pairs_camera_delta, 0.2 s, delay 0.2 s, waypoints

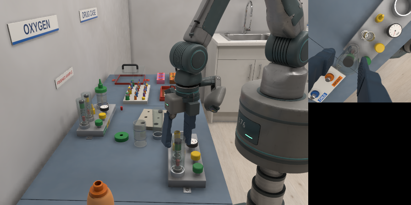R 93 110 749, 2 92 39, 93 -16 33, 52. Base. Camera 549, -2 -92 -40

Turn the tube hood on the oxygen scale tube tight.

position x=-11 y=-4 z=+9 rotation rx=-0.8 ry=-34.1 rz=-14.8 grip=-14 | base forward=+1 left=-1 turn_left=+0.0
